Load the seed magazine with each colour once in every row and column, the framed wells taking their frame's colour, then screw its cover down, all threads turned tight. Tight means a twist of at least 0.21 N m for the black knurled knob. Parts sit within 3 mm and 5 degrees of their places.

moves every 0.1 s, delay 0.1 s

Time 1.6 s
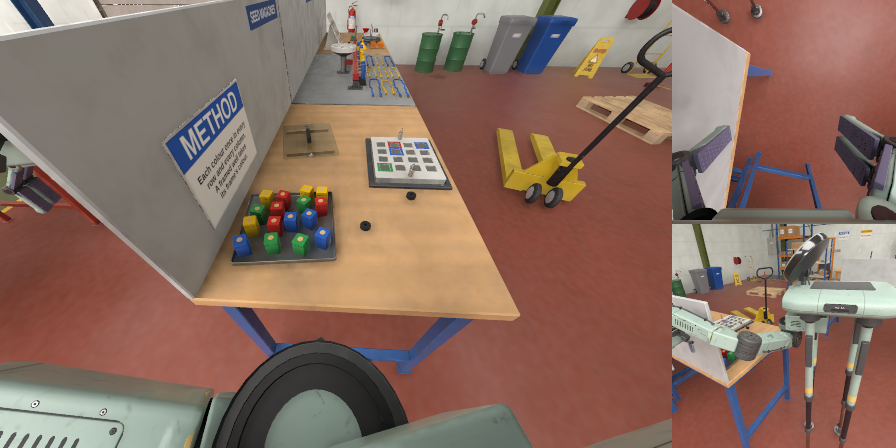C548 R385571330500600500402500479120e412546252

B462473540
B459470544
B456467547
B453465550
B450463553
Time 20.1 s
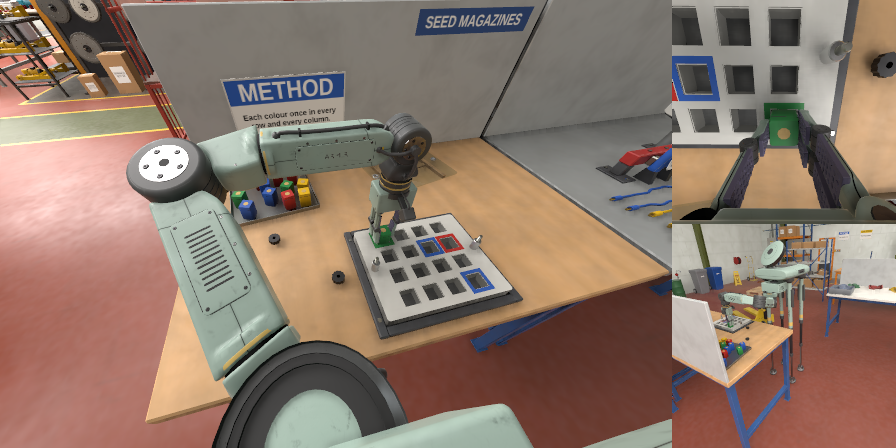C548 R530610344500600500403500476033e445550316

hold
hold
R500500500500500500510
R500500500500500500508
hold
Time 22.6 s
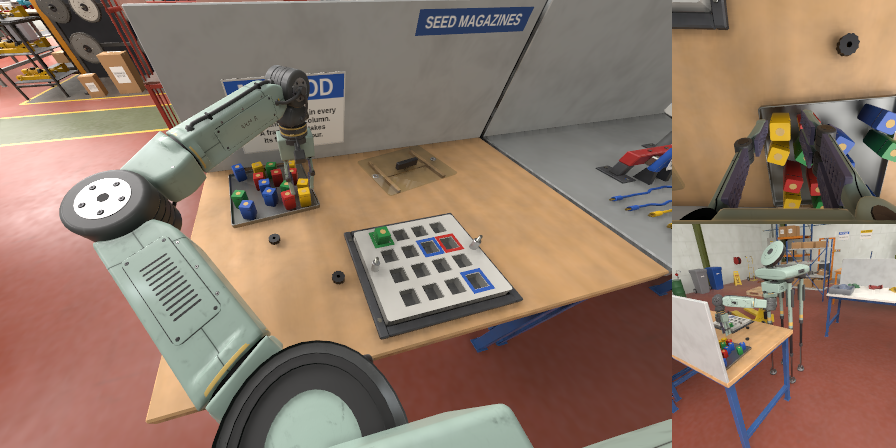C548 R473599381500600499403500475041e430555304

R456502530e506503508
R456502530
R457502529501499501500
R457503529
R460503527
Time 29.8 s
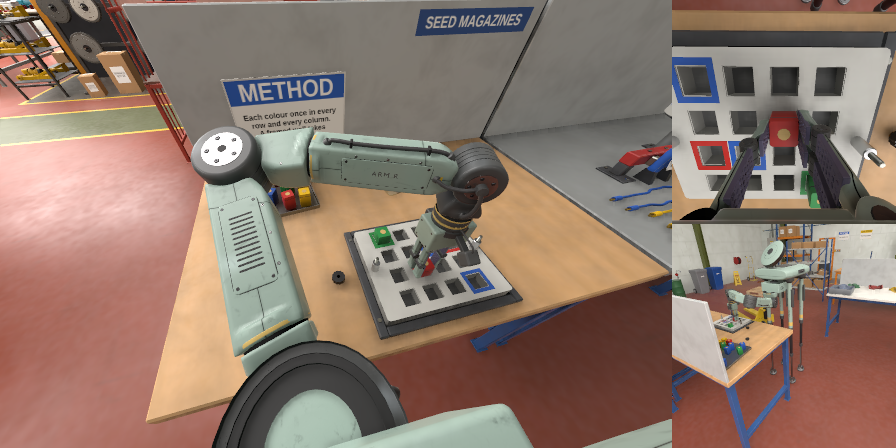C548 R551610320500600500403500477033e461551326

hold
R501500500500500500510
R501500500500500500508
R500500500
hold
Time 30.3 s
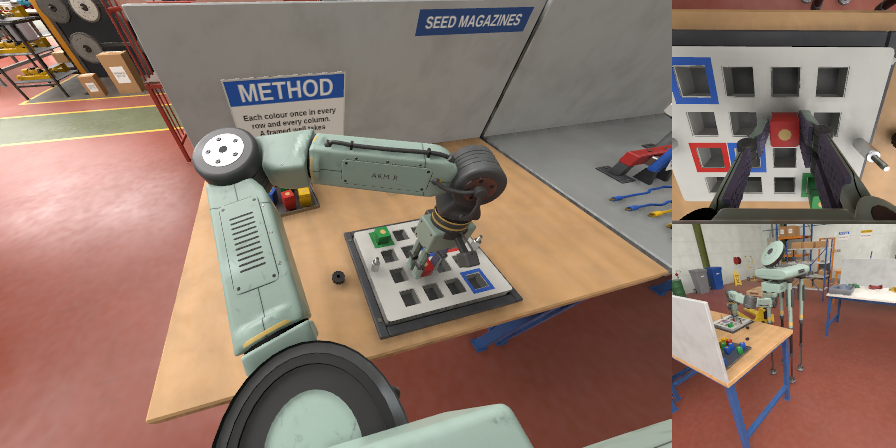C548 R551611320500600500403500477037e461551326

R500499500
R500494500
R499487500
R497475501e498487494
R493467504e494485491
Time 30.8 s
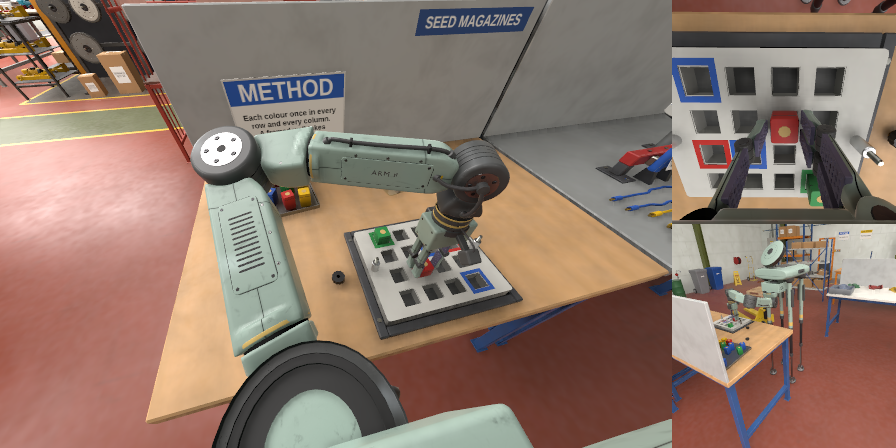C548 R551608320500600500403500476041e461550326

R477474512500502500500e479495487
R461488519499504500500e465508483
R453497524499504500500
R451501524500504501500
R452502524500504501500
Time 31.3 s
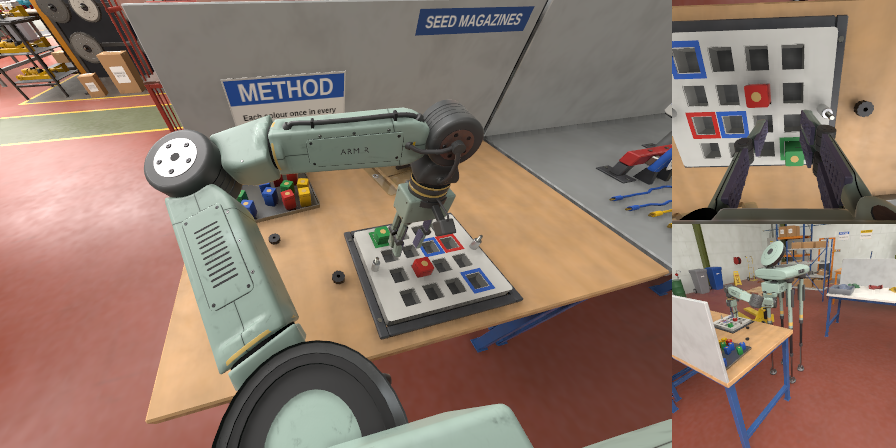C548 R536598327500600499402500480041e447550318

R452502524500504501500e466511475
R452502524500504501500e468498469
R452502524501504501500e473497470
R451501525501503500500e476505473
R453502524500503500500e481501475
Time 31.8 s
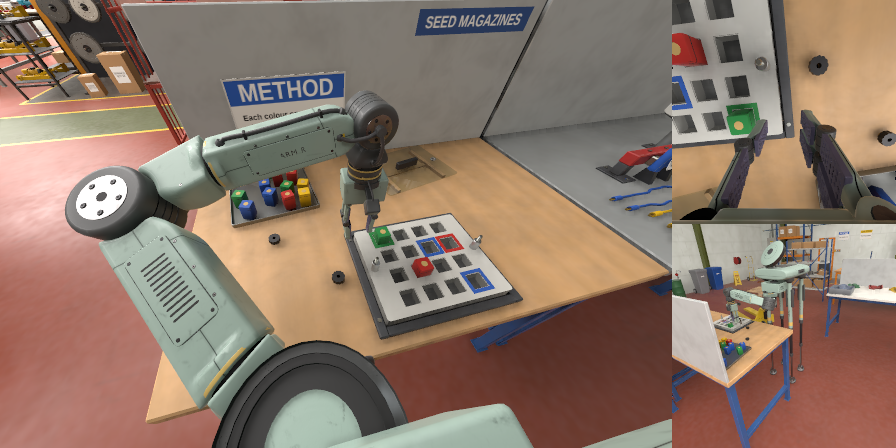C548 R510599340500600500401500488041e429554304

R452502524500504501500e484495475
R452501524500504501500e487497479
R451501524501504501500
R452502525501504500500
R452501524500504500500e492506489
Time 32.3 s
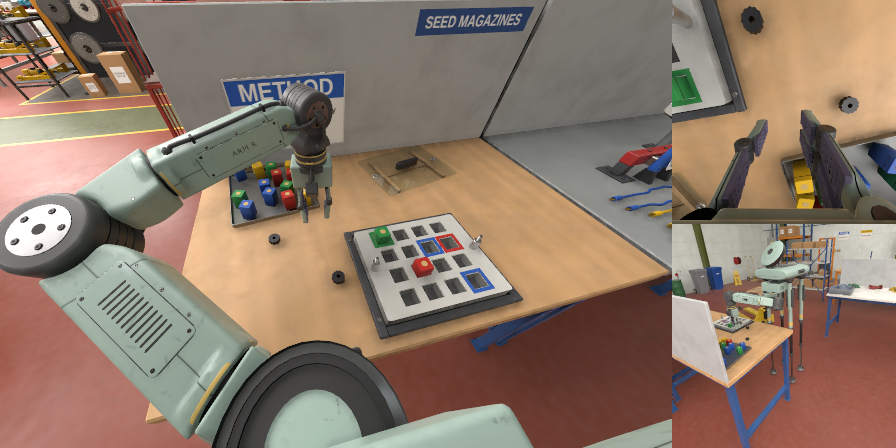C548 R485599353500600500400500495041e421555292

R451502524500504501500e496491488
R453501524501504501500e498490491
R452501525501503501500e499498497
R453501525501504501500e500504502
R453502524500504501500e501504504
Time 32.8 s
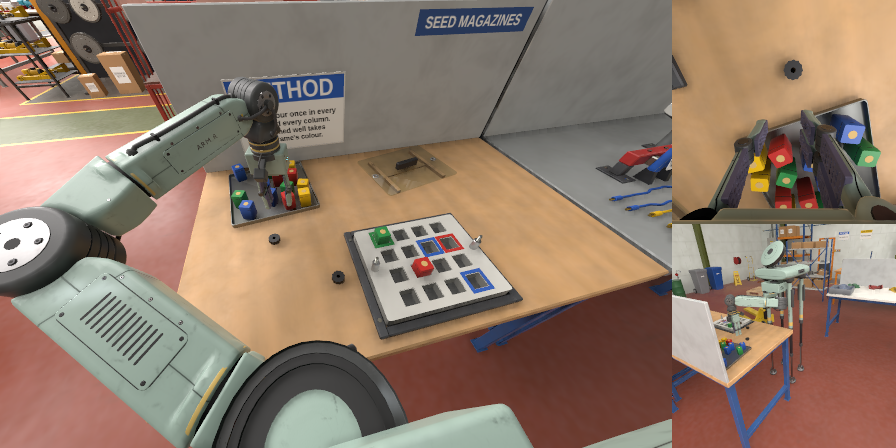C548 R459600366500600499400500502041e418555287

R453501524500504501500e503503507
R454501524501504500500e504504510
R457502523501503500500e505504511
R463502520501503501500
R473501515
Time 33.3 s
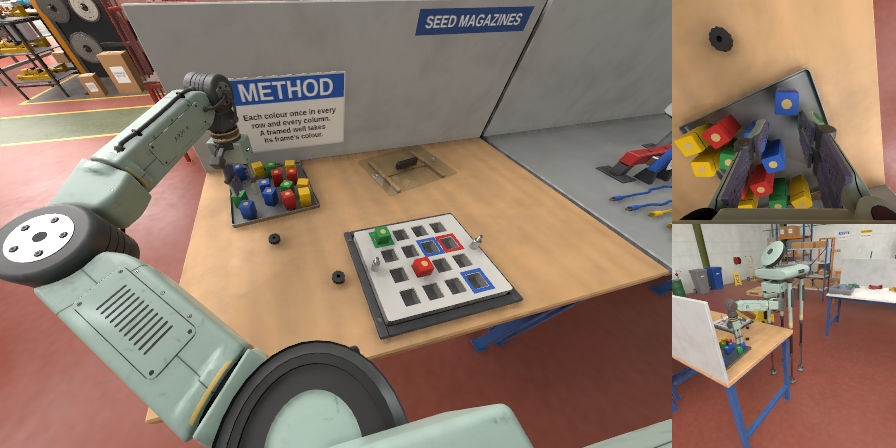C548 R434601379501600499400501509041e420558291

R484500509501501501500
R493500505
hold
R501500501
hold
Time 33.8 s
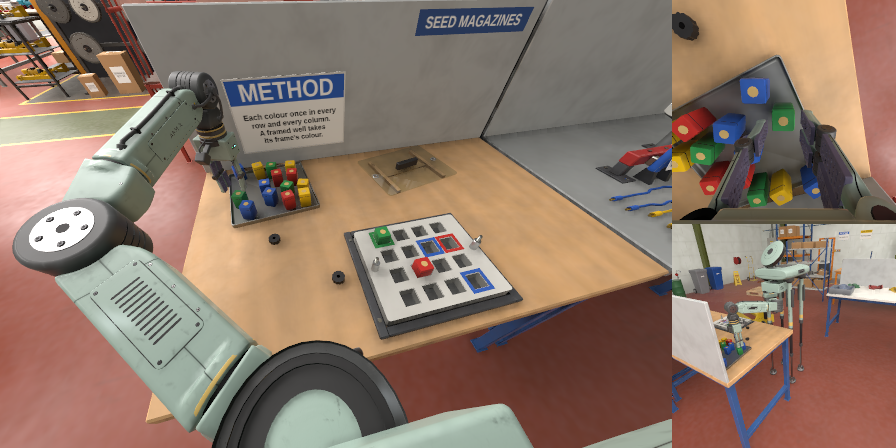C548 R425601383500600500401500511041e421559295

hold
hold
R501504500
R501510500
R500517501
R500522501
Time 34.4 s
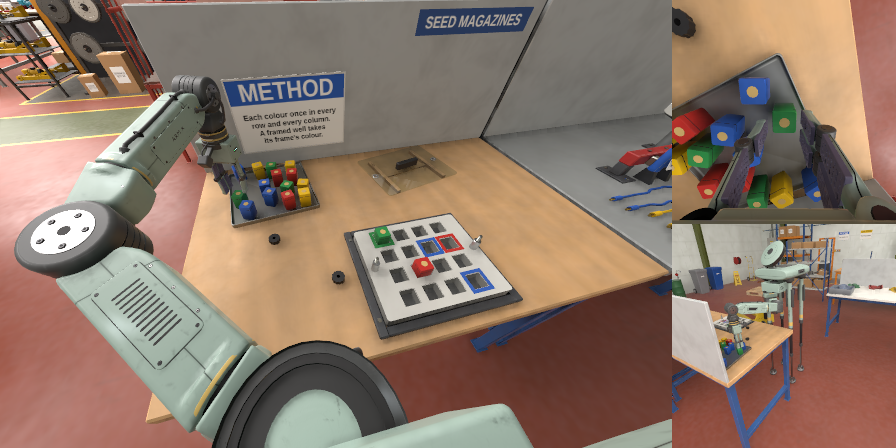C548 R426604383499600500401499511041e421560294

R500519500e498506500
R500513500
R500506499
hold
hold
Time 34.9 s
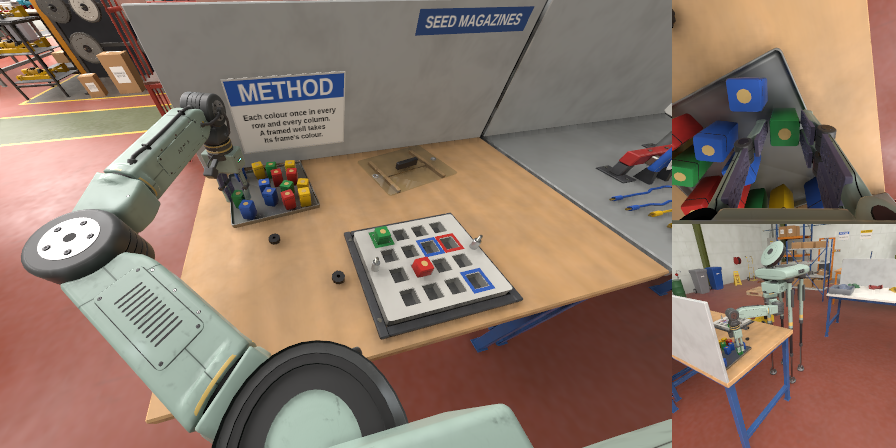C548 R426611383499600500401499511041e420563294

hold
R500500500500500500485
hold
hold
hold
hold
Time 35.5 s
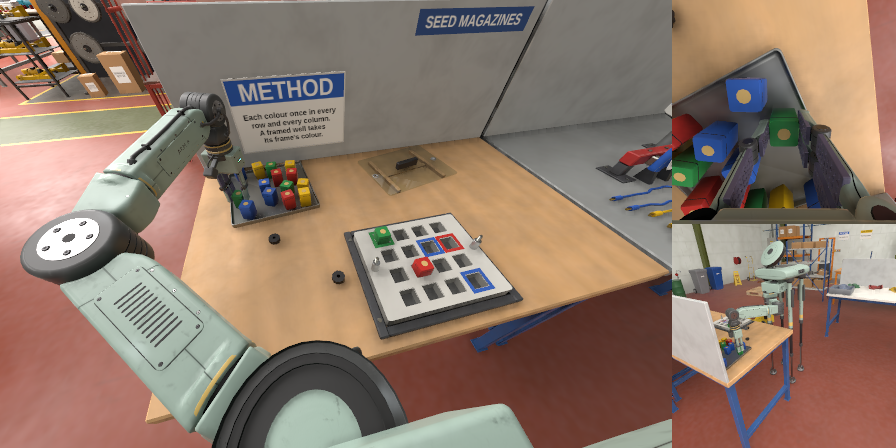C548 R426611383499600500401499511033e420563294

hold
R500497500
R500491500
R500479500
R500467500
R507461497
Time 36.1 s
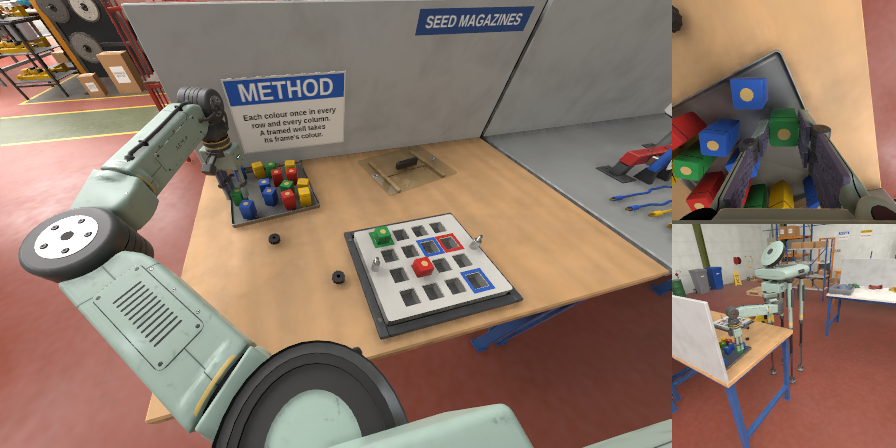C548 R426609383500600500401500511033e420561294

R518466491499499500500e503482495
R531477484499498500500e499484490
R542489478500497500500e495490486
R547498476500496499500e494496487
R549501475499496499500e495497489
